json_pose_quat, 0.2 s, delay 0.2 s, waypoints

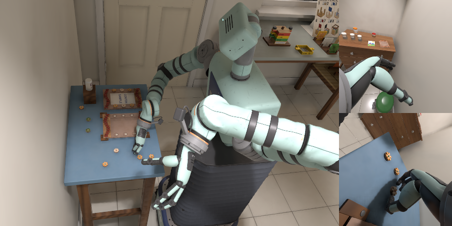R 400 -42 -1, 36 -6 -93, 19 98 1, 21, tips 14 16 90, 14 63 91, 5 37 63. L 425 412 479, 83 -2 -55, 16 -95 28, 81, tips 13 10 103, 18 -89 104, 3 -89 105. Base. Camera 512 722 1023, -22 -67 -71, -98 17 13
{"right": {"position": [0.400, -0.042, -0.001], "rotation": [0.183, 0.097, 0.978, -0.015], "gripper": 0.021, "thumb": [0.014, 0.016, 0.090], "index": [0.014, 0.063, 0.091], "middle": [0.005, 0.037, 0.063]}, "left": {"position": [0.425, 0.412, 0.479], "rotation": [0.087, 0.870, 0.137, 0.466], "gripper": 0.081, "thumb": [0.013, 0.010, 0.103], "index": [0.018, -0.089, 0.104], "middle": [0.003, -0.089, 0.105]}, "base": [0.000, 0.000, 0.000]}

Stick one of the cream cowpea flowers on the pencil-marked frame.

{"right": {"position": [0.400, -0.042, -0.002], "rotation": [0.183, 0.096, 0.978, -0.015], "gripper": 0.014, "thumb": [0.014, 0.021, 0.090], "index": [0.015, 0.058, 0.091]}, "left": {"position": [0.425, 0.412, 0.478], "rotation": [0.087, 0.870, 0.135, 0.467]}}
